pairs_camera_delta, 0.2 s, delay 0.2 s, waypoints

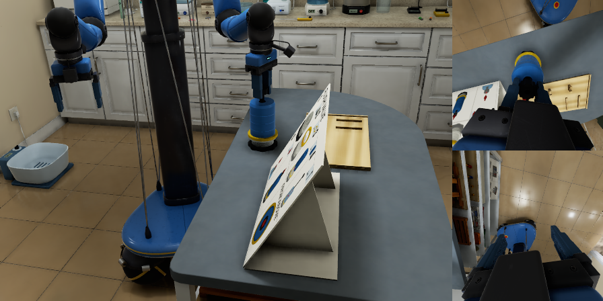R -403 -127 1250, 5 88 47, -99 11 -10, 94. L 108 -176 1360, 6 88 47, 63 -40 67, 35. Base. Camera 669, -5 -88 -47

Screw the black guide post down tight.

R: position x=+0 y=+1 z=-1 | L: position x=+0 y=+4 z=+2 rotation rx=+0.9 ry=+15.4 rz=+8.2 grip=-13 | base forward=+0 left=+0 turn_left=+0.0
